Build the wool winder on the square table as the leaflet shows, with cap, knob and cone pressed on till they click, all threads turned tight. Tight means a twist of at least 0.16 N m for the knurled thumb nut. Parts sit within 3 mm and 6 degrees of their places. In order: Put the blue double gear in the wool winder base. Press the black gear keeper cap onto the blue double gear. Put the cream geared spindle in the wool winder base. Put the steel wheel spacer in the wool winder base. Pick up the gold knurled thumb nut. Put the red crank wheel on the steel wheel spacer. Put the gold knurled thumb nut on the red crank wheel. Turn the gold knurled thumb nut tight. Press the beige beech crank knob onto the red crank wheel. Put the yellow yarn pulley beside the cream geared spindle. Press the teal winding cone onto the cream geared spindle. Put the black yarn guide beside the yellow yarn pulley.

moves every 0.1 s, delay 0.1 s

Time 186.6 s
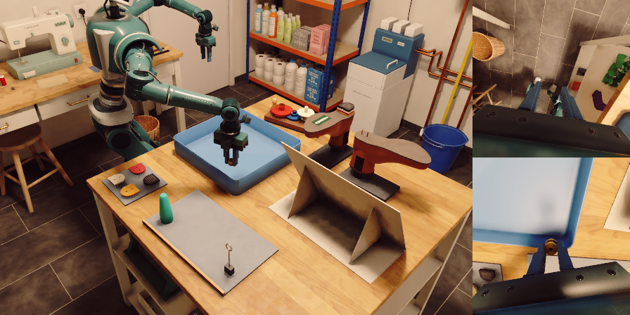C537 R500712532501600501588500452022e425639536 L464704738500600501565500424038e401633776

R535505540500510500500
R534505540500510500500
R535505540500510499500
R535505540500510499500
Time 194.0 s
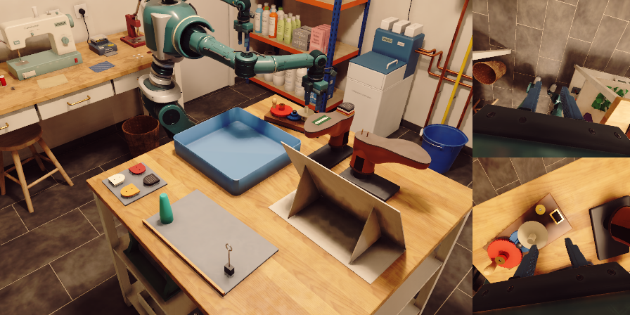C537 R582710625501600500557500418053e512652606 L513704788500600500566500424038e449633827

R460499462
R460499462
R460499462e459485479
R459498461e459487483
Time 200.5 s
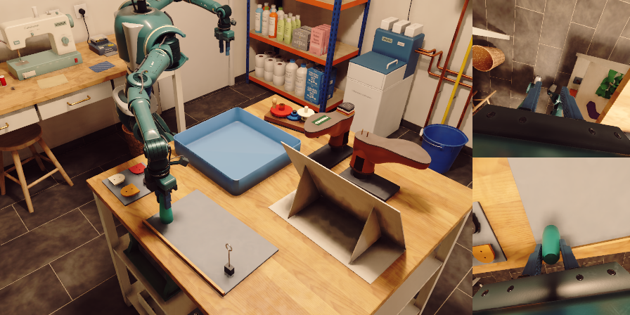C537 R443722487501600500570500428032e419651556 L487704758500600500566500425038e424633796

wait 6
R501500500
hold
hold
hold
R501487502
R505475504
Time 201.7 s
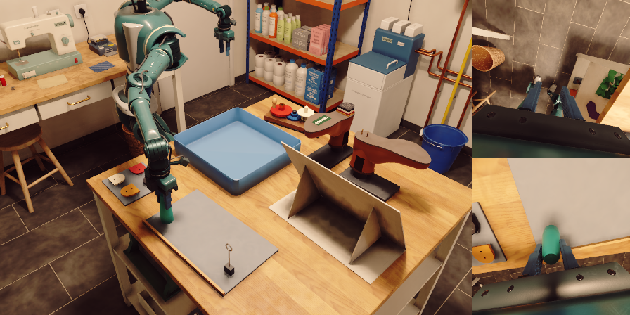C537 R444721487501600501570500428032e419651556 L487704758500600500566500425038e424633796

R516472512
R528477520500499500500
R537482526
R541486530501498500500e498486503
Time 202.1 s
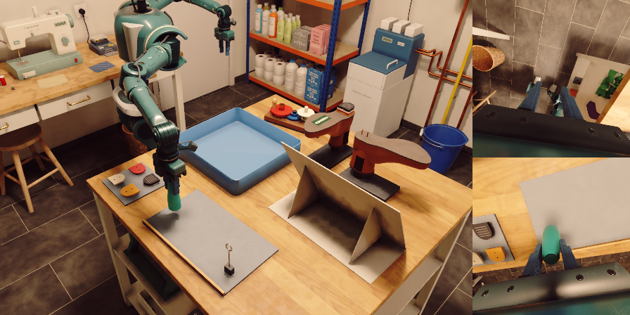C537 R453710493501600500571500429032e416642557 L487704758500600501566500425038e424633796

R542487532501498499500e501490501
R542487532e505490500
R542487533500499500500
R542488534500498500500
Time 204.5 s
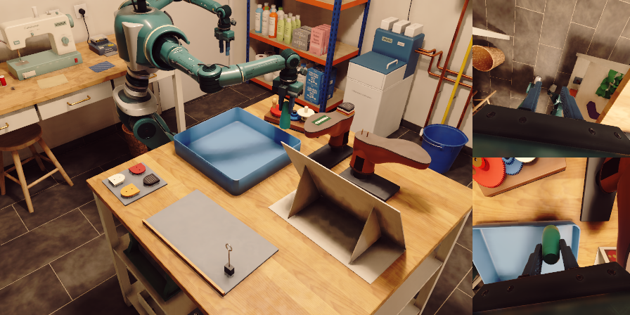C537 R553695594501600501581500441032e480649569 L487704758500600501566501425038e424633796

R530497546
R529497547500498500500
R528497547
R528497546499498499500
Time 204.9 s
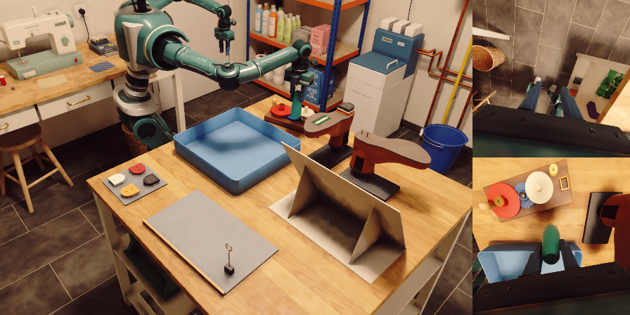C537 R566693614500600501582500443032e496654585 L487704758500600501566501425038e424633796

R527498545499498499500
R524498543500498499500
R518498534
R512498522
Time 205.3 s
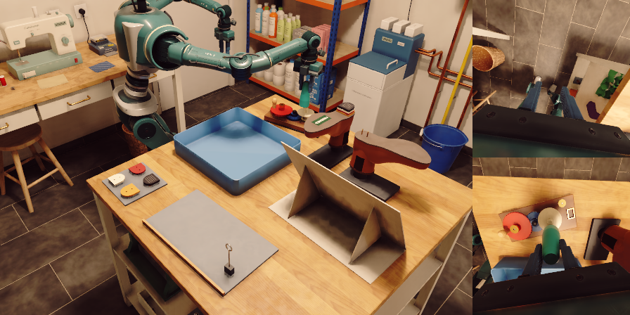C537 R577692634501600501584500445032e508653605 L488704758500600501566501425038e424633796

R506499510500499500500
R502500503
hold
hold
R501506498
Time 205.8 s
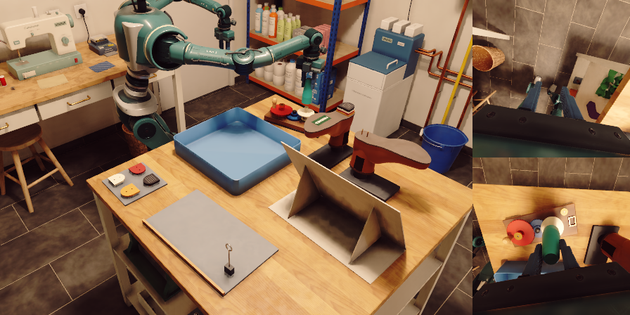C537 R580692638501600500584499446032e510652613 L487704758500600500566500425038e424633796

R503511496
R502512496
R501511499
R500509500
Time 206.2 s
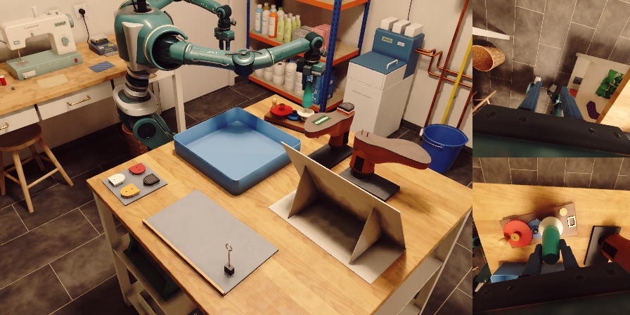C537 R581696636501600500584500446032e510653613 L488704758500600500566500425038e424633796

R500507500
hold
hold
hold
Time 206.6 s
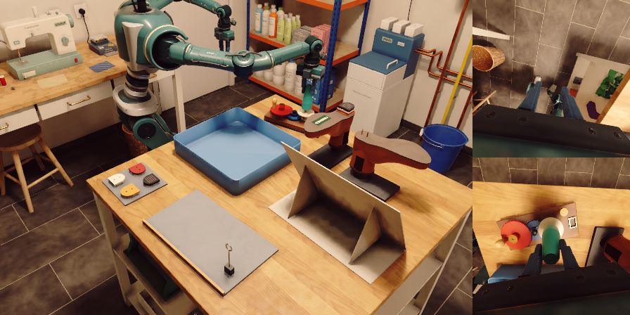C537 R580699636501600501584500446032e510655613 L487704758500600500566500425038e424633796

R500504500
R500509500
R500512500
R500513500
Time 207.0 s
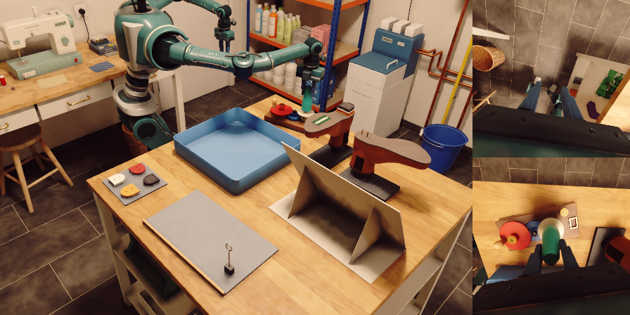C537 R580701636501600501584500446032e510655613 L487704758500600500566500425038e424633796

R500513500
R500512500
R500513500
R501516500500500501500
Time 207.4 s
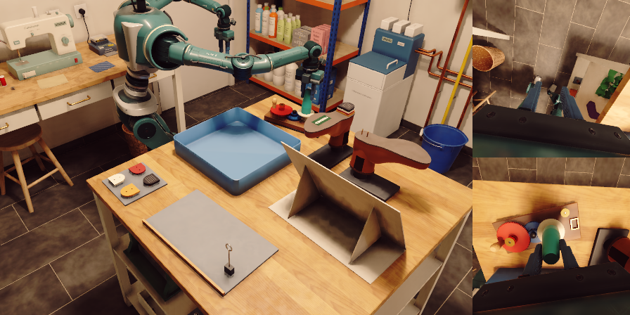C537 R580704637502600501584499446032e509657612 L487703758500600500566500425038e424633796

hold
hold
R501510499
R501504499
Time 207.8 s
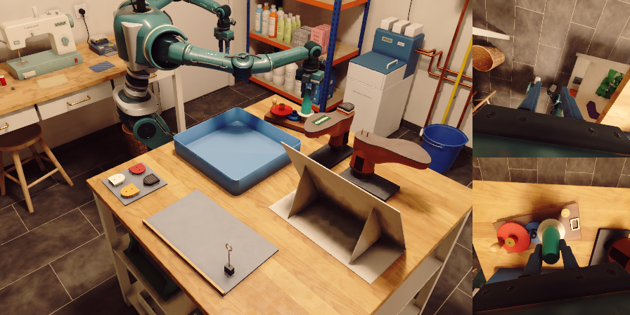C537 R580704637501600501584500446032e509657613 L487703758500600500566500425038e424633796

R501499500
R500496500
R500495500
hold
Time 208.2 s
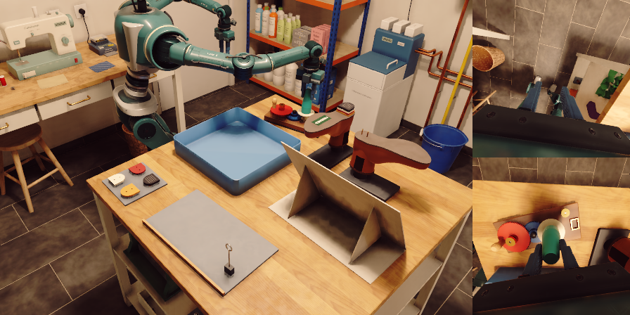C537 R581704637500600501584500446032e510657613 L488704758500600500566500425038e424633796

hold
hold
R500502500
R500505500500500500512
hold
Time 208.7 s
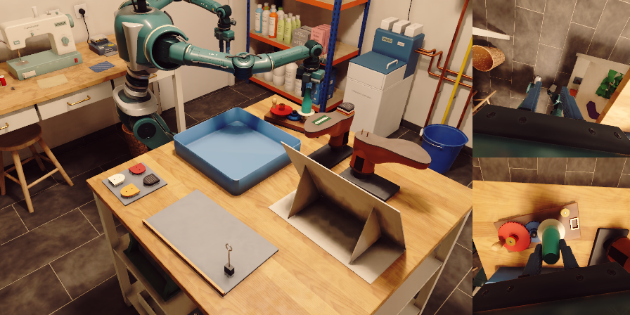C537 R581703637500600501584500446032e510656613 L487703758500600500566500425038e424633796

hold
hold
R500498500
R500487500
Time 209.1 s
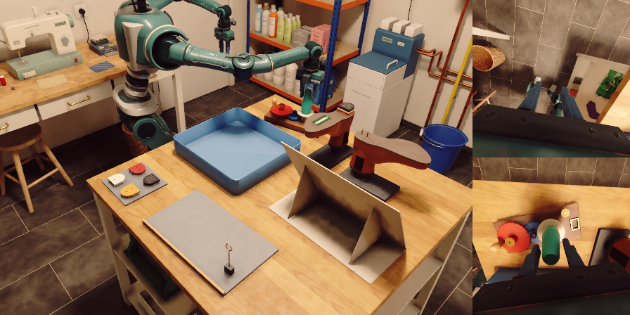C537 R581704637500600501584500446044e509657613 L487704758500600500566500425038e424633796

R499475499500500500478
R494467497
R487468494
R474481487500499500500
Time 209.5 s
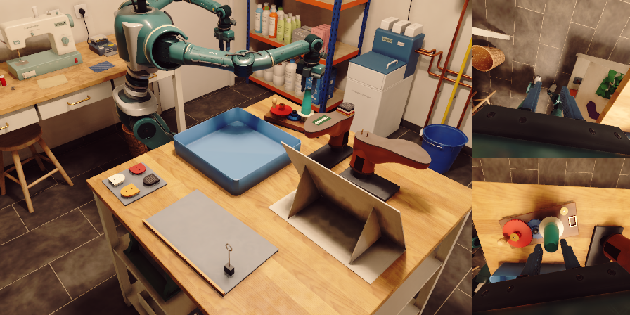C537 R579695636500600501584500446031e509653611 L487704758500600500566500425038e424633796

R461497481500498500500
R454511477500497500500
R454519478500497501500
R455524479500497501500
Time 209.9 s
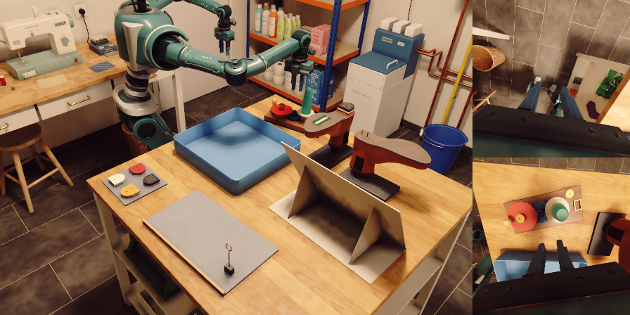C537 R564692629502600500586499448022e501655592 L487704758500600500566500425038e424633796

R457525480501497501500
R462522483501498501500
R471517487
R484510493500499501500
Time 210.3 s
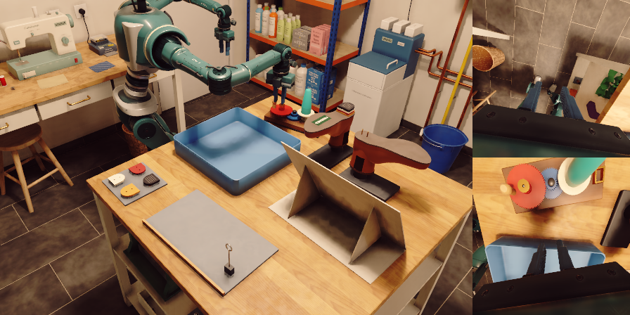C537 R546702620501600500587499452022e487654574 L487704758500600500566500425038e424633796

R495503497
hold
R500500500
hold
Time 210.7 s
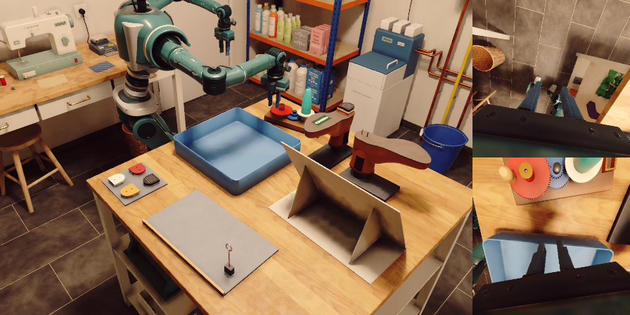C537 R542704619500600500588500452022e483652572 L487704758500600500566500425038e424633796

B497500500
B491499501
B484497502
B477496502
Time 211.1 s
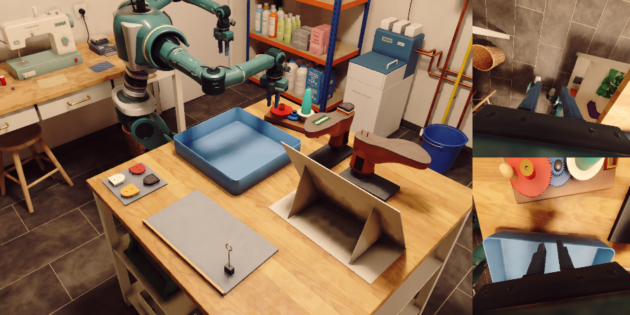C537 R540704618500600500588500453022e482653571 L485704757500600500566500425038e423633795

B470495503
B464494504
B458493504
B453492504
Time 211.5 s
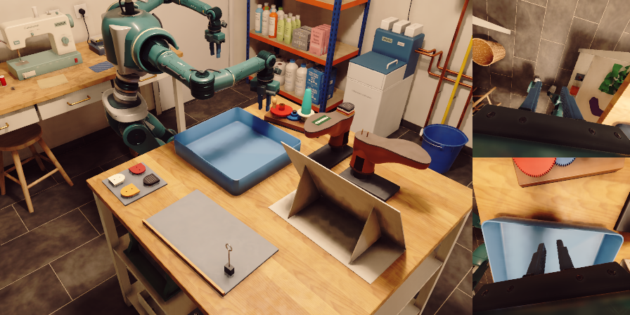C537 R529704610500600500588500453022e473653564 L473704749500600500567500426038e412633788

B448491505
B444491506
B440490506
B436489506
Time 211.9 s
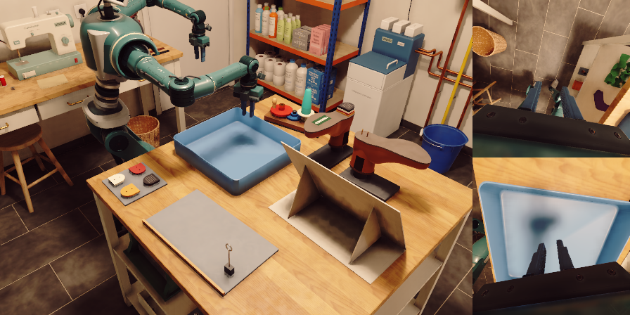C537 R514704600500600500589500455022e457653551 L456704738500600500568500427038e392633774

B433489506
B432489506
B431488507
B429488507
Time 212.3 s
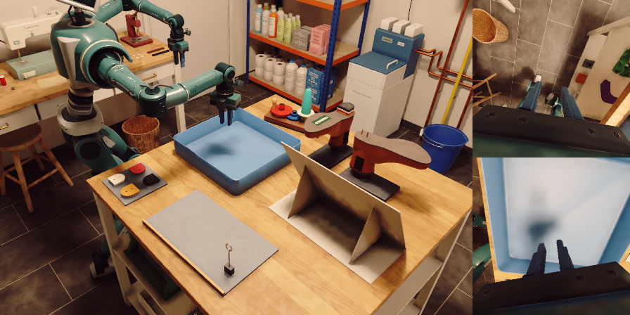C537 R489704582500600500590500456022e436652534 L428704718500600500570500428038e367633756

B429488507
B430488507
B431488507
B432489506
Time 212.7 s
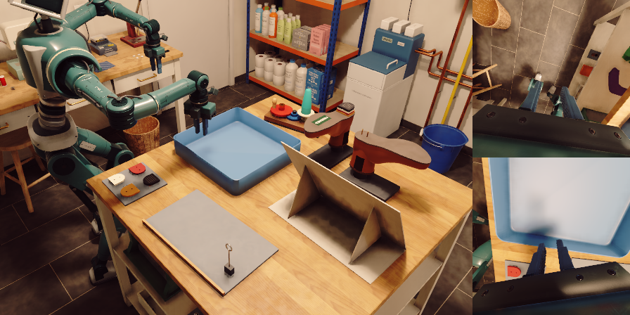C537 R466704564500600500591500458022e414652516 L403704700500600500571500430038e340633736

B435489506
B438489506
B442490506
B446491505
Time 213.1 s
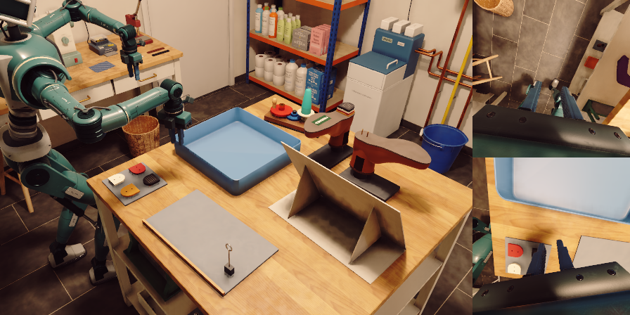C537 R446704548500600501592500460022e394652498 L380704682500600500572500431038e316633717

B451492505
B456493504
B462494504
B468494503
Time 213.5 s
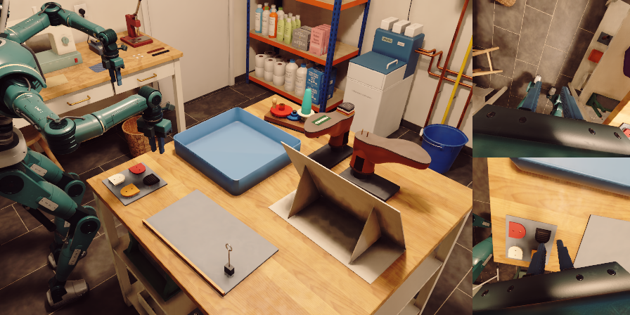C537 R431704536500600501592500461022e379652484 L363703669500600501573500432038e298633702

B474495503
B480497502
B487498501
B494499501
